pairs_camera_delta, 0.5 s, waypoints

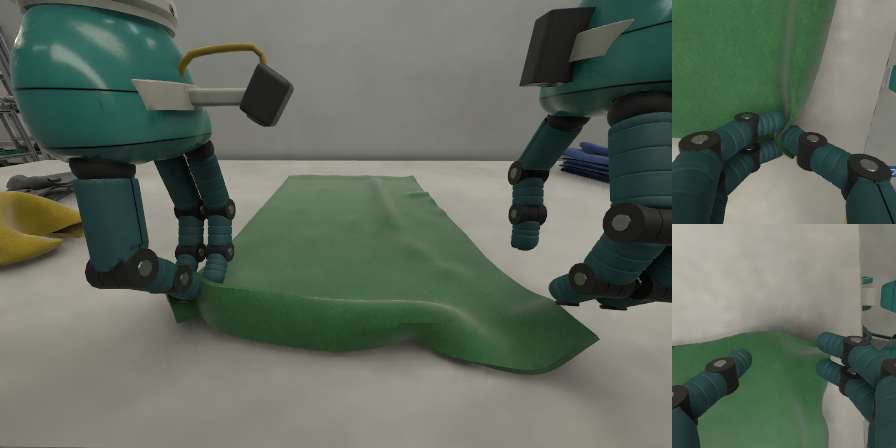R 150 20 164, 1 92 38, -15 38 -91, 49, tips 0 -34 146, 12 33 147, -12 33 147. L -105 40 174, 1 91 42, -1 42 -91, 0, tips 0 6 142, 12 -7 144, -12 -6 144. Base. Head 0 25. Camera 945, 0 -91 -42

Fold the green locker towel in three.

R: position x=+18 y=-38 z=-7 rotation rx=+1.3 ry=+10.0 rz=+4.6 grip=+1 thumb thumb_x=+0 thumb_y=+0 thumb_z=+0 index index_x=+0 index_y=+1 index_z=+0 middle middle_x=+0 middle_y=+1 middle_z=+0 | L: position x=+0 y=+0 z=+0 thumb thumb_x=+0 thumb_y=-23 thumb_z=-15 index index_x=+0 index_y=+19 index_z=-10 middle middle_x=+0 middle_y=+19 middle_z=-10 | base forward=+0 left=+0 turn_left=+0.0 | head pan=+0.0 tilt=-0.1
